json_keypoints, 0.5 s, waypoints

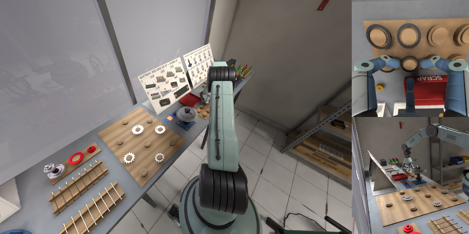R 301 -582 28, 0 1 -100, 56 83 0, 46, tips 0 -31 133, 27 16 132, -27 15 132. Base. Camera 22 149 673, 42 -52 -74, -77 -63 0
{"arm": {"points": [301.5, -583.0, 148.1, 282.8, -609.6, 27.9, 319.9, -554.9, 28.2], "thumb": [0.0, -31.4, 132.7], "index": [26.7, 15.5, 132.2], "middle": [-26.8, 15.5, 132.3]}, "base": [0.0, 0.0, 0.000]}

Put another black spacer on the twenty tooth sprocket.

{"arm": {"points": [302.3, -581.5, 133.1, 283.3, -609.8, 13.3, 320.7, -554.7, 12.9], "thumb": [0.0, -32.3, 133.2], "index": [27.3, 16.2, 132.8], "middle": [-26.9, 16.2, 132.3]}, "base": [-0.4, 0.2, 0.000]}
